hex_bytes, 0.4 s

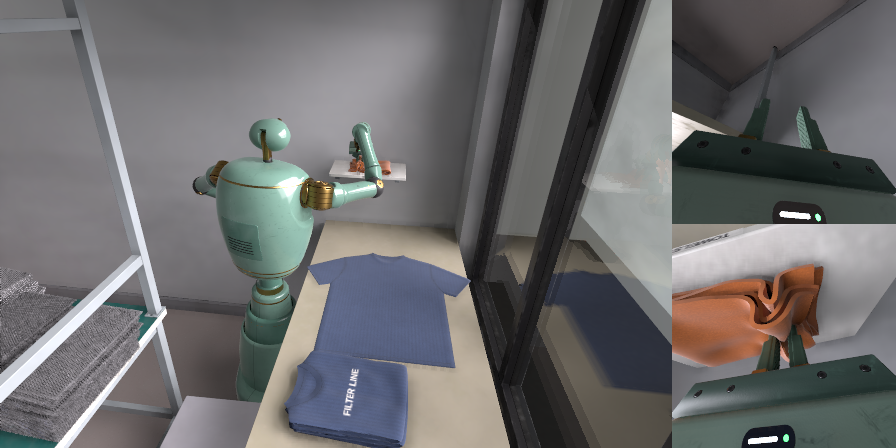R 127 671 1943, 2 88 47, -99 -4 11, 12. L -320 1043 1900, 35 91 24, -56 0 83, 39. Base. Camera 1877, 0 47 88, 100 -1 0

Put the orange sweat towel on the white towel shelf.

80B81A8258487FD7D1EDE800800800800800800A55800800800
